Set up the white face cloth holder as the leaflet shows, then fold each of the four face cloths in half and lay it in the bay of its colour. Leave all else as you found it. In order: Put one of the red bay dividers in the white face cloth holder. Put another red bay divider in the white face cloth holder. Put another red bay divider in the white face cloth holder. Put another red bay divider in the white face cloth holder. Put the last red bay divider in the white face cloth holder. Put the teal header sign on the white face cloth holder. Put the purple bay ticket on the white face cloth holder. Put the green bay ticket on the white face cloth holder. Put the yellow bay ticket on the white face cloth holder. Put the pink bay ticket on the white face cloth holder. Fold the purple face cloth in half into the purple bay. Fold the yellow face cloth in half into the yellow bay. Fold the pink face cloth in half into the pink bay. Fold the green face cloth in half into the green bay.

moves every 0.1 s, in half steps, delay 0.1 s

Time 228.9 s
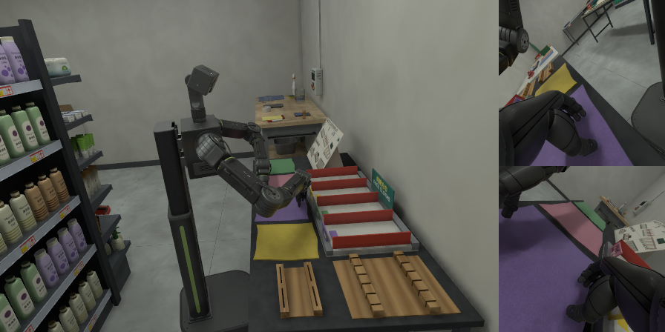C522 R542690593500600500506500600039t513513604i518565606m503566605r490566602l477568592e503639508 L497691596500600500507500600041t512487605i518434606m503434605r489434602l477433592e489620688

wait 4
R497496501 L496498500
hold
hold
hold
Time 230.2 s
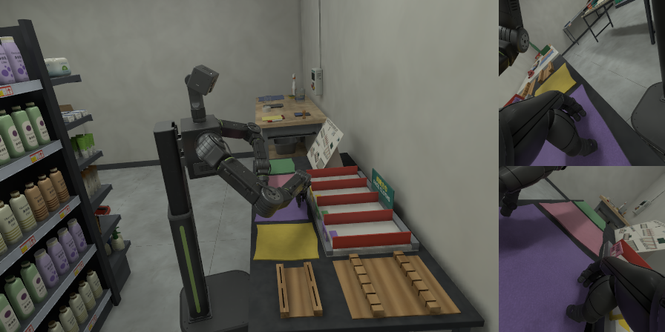C522 R542691593500600501506499600039t513513604i518565606m503566605r490566602l477568592e502640508 L496691596500600500506500600041t512487605i518434606m503434605r489434602l477433592e489621688

R498510499 L497510501498500499500
hold
R498502499
hold
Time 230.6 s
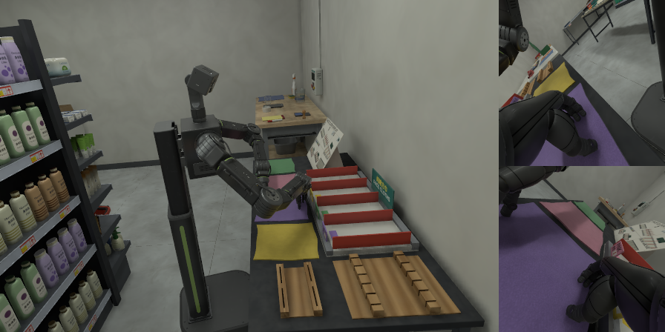C522 R542693593500600502506498600039t513513604i518565606m503566605r490566602l477568592e502640508 L496693596500600499506501600041t512487605i518434606m503434605r489434602l477433592e489622688

L498500499
Li500500499
Lt501500499
Rt500499500
Rt500502500i500497500m500497500r500497500l500497500 Lt500496500i500503500m500503500r500503500l500503500
Rt500504500i500494500m500495500r500495500l500495500 Lt500495500i500504500m500505500r500505500l500505500
R497502501r500495500 L497502501i500504500l500505500
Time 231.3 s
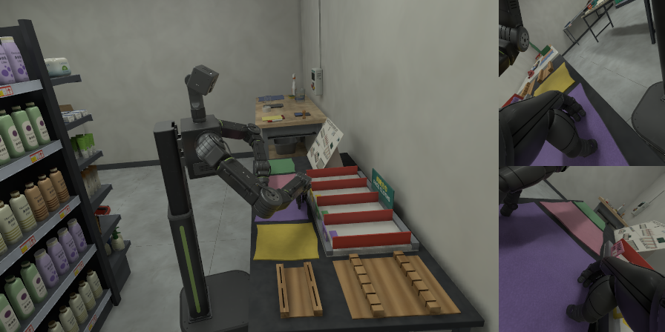C522 R542693593500600502506498600038t513514604i518564606m503565605r490565602l477566592e502640508 L496693596500600499506501600039t513486604i518435605m503435605r489435602l477434592e489622688

Rt500505500i500494500m500495500r500495500l500495500 Lt500495500i500504500m500505500r500505500l500505500
Ri500494500m500495500r500495500l500495500 Li500504500m500505500r500505500l500505500
Rt500505500i500493500m500495500r500495500l500495500 Lt500496500m500505500l500505500
Rt500506500i500493500m500495500r500495500l500495500 Lt500495500i500504500m500506500r500504500l500505500
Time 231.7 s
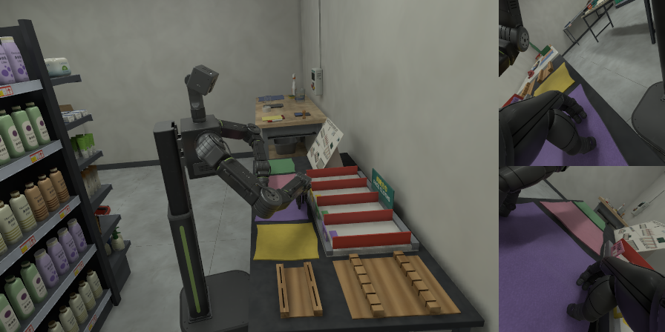C522 R542693593500600502506498600031t512515605i518558606m503558605r490559602l477560592e502640508 L496693596500600499506501600031t512483605i518440605m503440606r489442602l476441592e489622688

Ri500492499m500495500r500495500l500495500 Lt500495500m500506500r500504500l500505500
Rt500507500i500491499m500495500r500495500l500495500 Lt500494500i500504500m500506499r500504500l501505500
R499502502t500508499i500492499m500495500r500494500l500495500 Lt500494500i500504500m500507499r500504500l501505500
Rt500503500i500493500m500495500r500494500l500495500 Lt500494500i500504500m500507499r500504500l500505500
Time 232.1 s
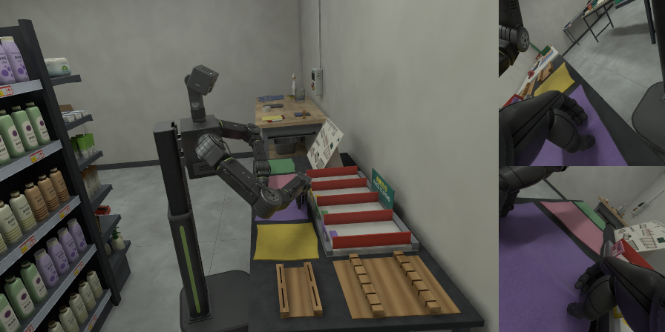C522 R542693593500600502506498600023t512517605i518551606m503553605r490552602l477554592e502640508 L496693596500600499507501600024t512480605i518443605m503443606r489447602l477447592e489622688

Rt500503499i500493500m500495500r500494500l500495500 L499502502t500493499i500504500m500506499r500504500l500505500
Ri500493499m500494499r500494500l500495500 Lt500492499i500505500m500506499r500504500l500505500
Ri500492498m500494499r500494500l500494500 Lt500492499i500505500m500506499r500505500l500505500
Ri500493498m500494500r500494500l501494500 Li500505500r500505500l500505500
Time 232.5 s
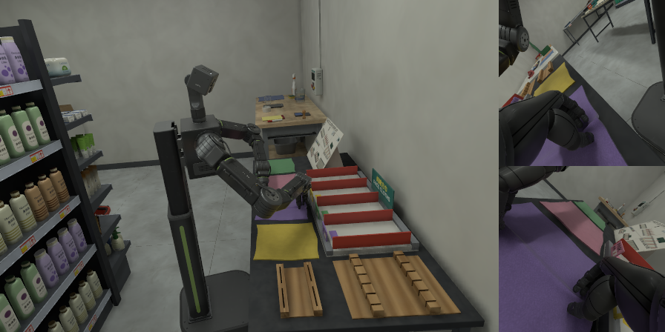C522 R542693593500600502506498600016t513517605i518544606m503547605r490545603l476548592e502640508 L496693596500600499506501600015t512476605i518448605m503449605r489451602l477453592e489622688

Rm500495500r500494500l501494500 Lt501494500i500505500m500505500r500505500l500505500
Rm500495500l501495500 Lt501494500i500506500m500505500r500505500l500505500
Rm500493499 Lt501493500i500507500m500506500r500505500
Rt501517497i499494497m500496498 Lt501491499i500507499r500505500
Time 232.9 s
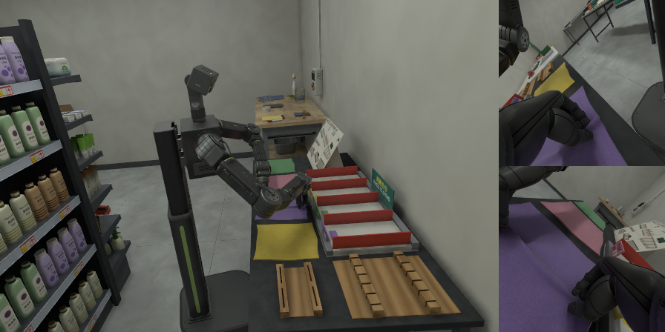C522 R542693593500600502506498600011t512517605i518538604m503543606r489539603l477541592e502640508 L496693596500600499506501600008t512472606i518452606m503452606r489457602l476459592e489622688

Rt503529491i498488494m501493495 L499504502t501490499i500509498m501502499
Rt504536485i497485491m501492494 Lt501488497i499507498m501506498
Rm501493496 Lt503476491i498513495m501510496
Rt504530486 Lt504465482i497519491m501514494
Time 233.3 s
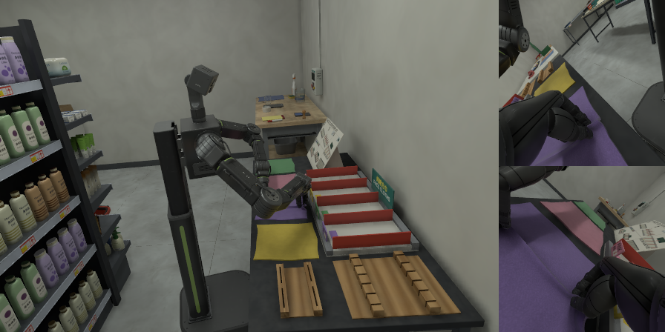C522 R542693593500600502506498600000t513526604i518538604m504539604r490538603l477540592e502641508 L496693596500600499507501600004t512470606i518456606m503452607r489461602l476460592e489622688

Lt505463480i498521490m501515493
Rt504530486m500493496
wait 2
R500494500m500492496 L499498502
R499488502 L499490502
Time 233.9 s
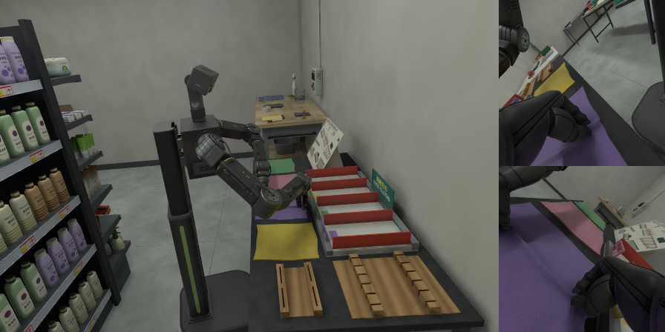C522 R542693593500600502506498600000t513527604i518539604m504539604r490538603l477540592e502641508 L496693596500600499507501600000t512468605i518456606m503454607r489461602l476460592e489622687

R499478502 L499482502
R497472501 L497474501
R498464499 L497466501
R498458499 L497460501
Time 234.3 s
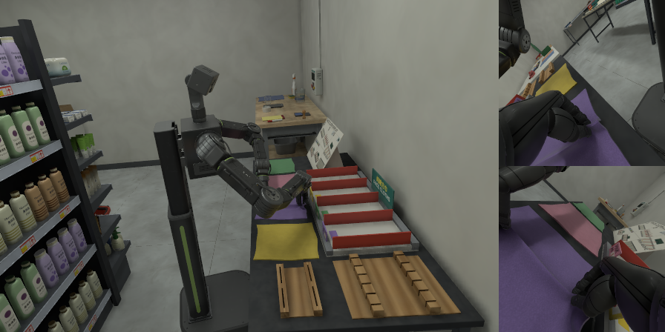C522 R542690593500600502506498600000t513527604i518539604m504538604r490538603l477540592e502640508 L496690596500600499506501600000t512468605i518456606m503456606r489461602l476460592e489621688

R497454501 L497456501
R497458501 L497458501
R497470501 L497470501
L497484501
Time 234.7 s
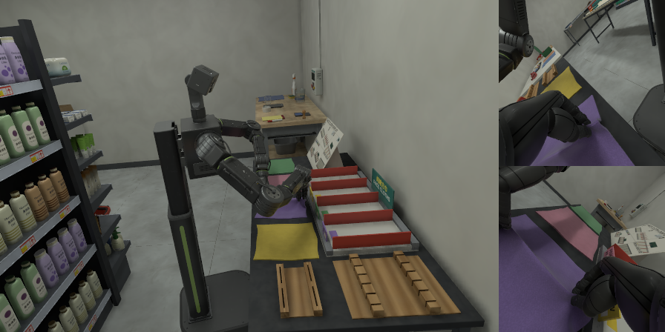C522 R542683593500600503506497600000t513527604i518539604m504538604r490538603l477540592e503637507 L496683596500600499506501600000t512468605i518456606m503456606r489461602l476460592e489617689

hold
hold
hold
R497486501 L497486501
R497474501 L497472501e506478501
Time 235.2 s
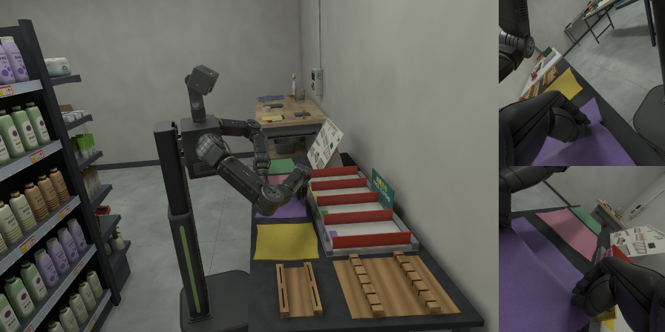C522 R542682593500600503506498600000t513527604i518539604m504538604r490538603l477540592e503637506 L496682596500600499506501600000t512468605i518456606m503456606r489461602l476460592e489616689

R497454501 L497452501
R500438500 L497438501
R498428499 L497428501
R499424502 L496426500
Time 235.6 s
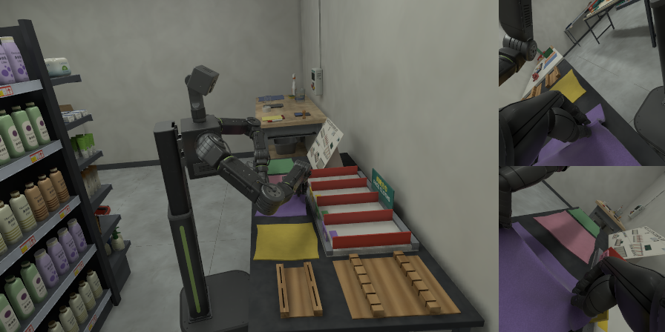C522 R542676593500600503506497600000t513527604i518539604m504538604r490538603l477540592e504635506 L496676596500600499506501600000t512468605i518456606m503456606r489461602l476460592e490612690

R497424501 L496426500
R497424501 L497424501
R498424499 L498424499
R501422498 L499422497e504452502
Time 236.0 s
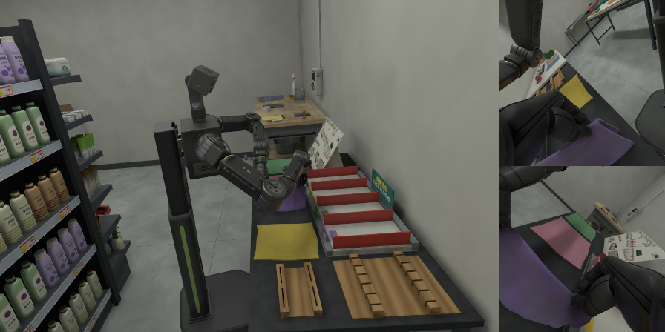C522 R542664593500600503506497600000t513527604i518539604m504538604r490538603l477540592e507631505 L496664596501600499506501600000t512468605i518456606m503456606r489461602l476460592e491605692

R506418497e521462500 L506418494e505448498
R510418494e524448497 L511418492e506450494
R516430491e521450495 L517430489e508460490
R522444489e518454496 L523446487
